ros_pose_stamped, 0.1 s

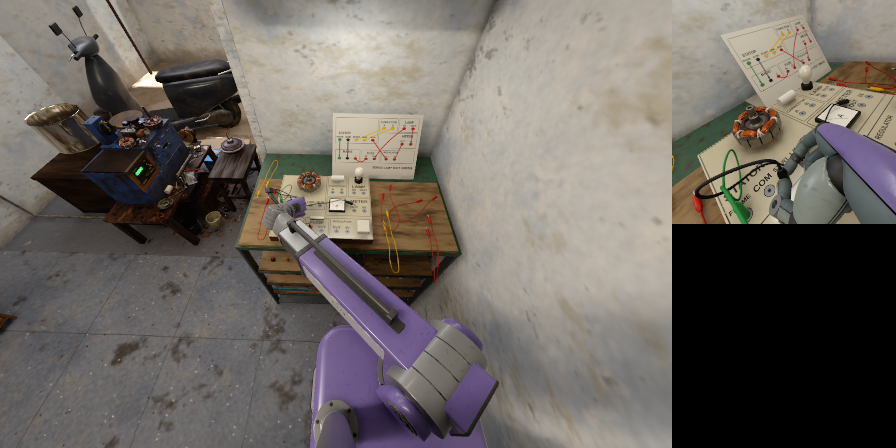R 632 384 957, 59 46 -67, 49 -86 -15, 0, tips 17 39 103, 19 59 104, 7 32 69, -8 29 64, -17 31 56. Base. Head 2 55. Camera 28 176 1666, 58 2 -82, 4 -100 0
pose: {position: {x: 0.6318, y: 0.3842, z: 0.9571}, orientation: {x: -0.890, y: -0.206, z: -0.369, w: 0.170}}
gripper: {position: 0.0000}
thumb: {thumb_x: 0.0173, thumb_y: 0.0388, thumb_z: 0.1034}
index: {index_x: 0.0187, index_y: 0.0594, index_z: 0.1039}
middle: {middle_x: 0.0068, middle_y: 0.0325, middle_z: 0.0695}
ring: {ring_x: -0.0075, ring_y: 0.0289, ring_z: 0.0639}
little: {little_x: -0.0168, little_y: 0.0310, little_z: 0.0561}
base: {forward: 0.0000, left: 0.0000, turn_left: 0.000}
head: {pan: 0.038, tilt: 0.953}

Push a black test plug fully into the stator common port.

pose: {position: {x: 0.6317, y: 0.3841, z: 0.9554}, orientation: {x: -0.891, y: -0.206, z: -0.367, w: 0.170}}
thumb: {thumb_x: 0.0183, thumb_y: 0.0478, thumb_z: 0.0969}
index: {index_x: 0.0202, index_y: 0.0519, index_z: 0.1005}
middle: {middle_x: 0.0068, middle_y: 0.0327, middle_z: 0.0693}
ring: {ring_x: -0.0078, ring_y: 0.0292, ring_z: 0.0628}
little: {little_x: -0.0168, little_y: 0.0312, little_z: 0.0570}
